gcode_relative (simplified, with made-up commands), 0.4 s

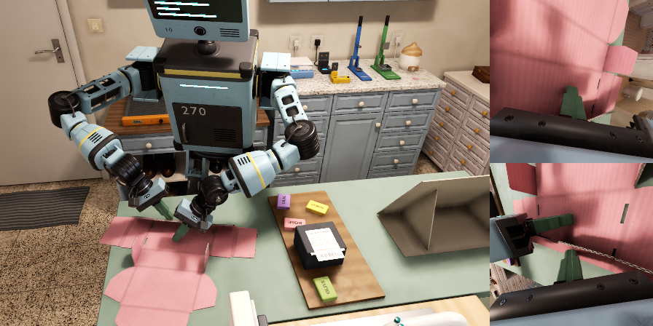R 483 -55 49, 4 56 -83, 30 -80 -52, 0. L 542 -16 17, 23 -56 -80, -3 -82 57, 0. Base. Camera 1316 277 870, -81 -9 -57, -12 99 2

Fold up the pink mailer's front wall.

T1 G91 G1 X0.0 Y0.0 Z0.0 A0.0 B0.0 C0.0 S0.1
T2 G91 G1 X0.0 Y0.0 Z0.0 A0.0 B0.0 C0.0 S0.1
